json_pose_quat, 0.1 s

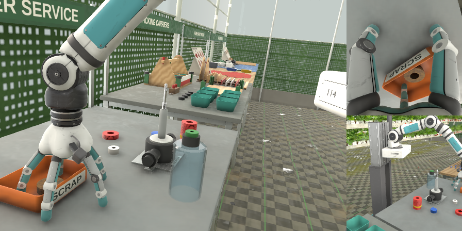R 684 -102 20, 0 0 -100, 88 -47 0, 158, tips 0 -90 147, 86 -28 147, 53 73 146, -53 73 147, -86 -28 147. Base. Camera 545 454 353, -13 -96 -27, -99 11 9
{"arm": {"position": [0.684, -0.102, 0.020], "rotation": [0.001, -0.857, -0.516, 0.000], "gripper": 0.158, "thumb": [0.000, -0.090, 0.147], "index": [0.086, -0.028, 0.147], "middle": [0.053, 0.073, 0.146], "ring": [-0.053, 0.073, 0.147], "little": [-0.086, -0.028, 0.147]}, "base": [0.000, 0.000, 0.000]}

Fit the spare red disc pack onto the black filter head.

{"arm": {"position": [0.684, -0.101, 0.028], "gripper": 0.154, "thumb": [0.000, -0.081, 0.147], "index": [0.081, -0.026, 0.147], "middle": [0.050, 0.068, 0.146], "ring": [-0.050, 0.069, 0.147], "little": [-0.081, -0.026, 0.147]}}
